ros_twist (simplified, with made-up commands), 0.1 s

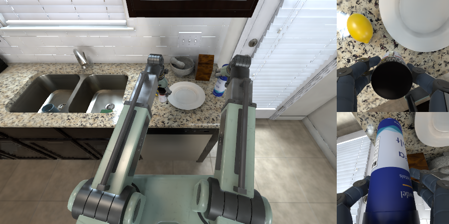R 667 -322 210, 63 -14 -77, 23 97 0, 59, tips 0 -43 145, 12 34 147, -12 33 147. L 605 38 127, 15 -9 -99, -52 -85 0, 41, tips 0 29 145, 12 -28 147, -12 -28 147. Camera 33 0 727, 58 0 -81, 1 -100 0

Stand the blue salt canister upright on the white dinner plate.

right_twist: {linear: {x: 0.010, y: 0.106, z: -0.003}, angular: {x: 0.00, y: 0.01, z: 0.12}}
right_gripper: {position: 0.044}
right_thumb: {thumb_x: 0.000, thumb_y: 0.000, thumb_z: 0.000}
right_index: {index_x: 0.000, index_y: 0.000, index_z: 0.000}
right_middle: {middle_x: 0.000, middle_y: 0.000, middle_z: 0.000}
left_twist: {linear: {x: 0.144, y: -0.178, z: -0.003}, angular: {x: 0.00, y: 0.06, z: 0.20}}
left_gripper: {position: 0.025}
left_thumb: {thumb_x: 0.000, thumb_y: 0.010, thumb_z: 0.000}
left_index: {index_x: 0.000, index_y: 0.000, index_z: 0.000}
left_middle: {middle_x: 0.000, middle_y: 0.000, middle_z: 0.000}
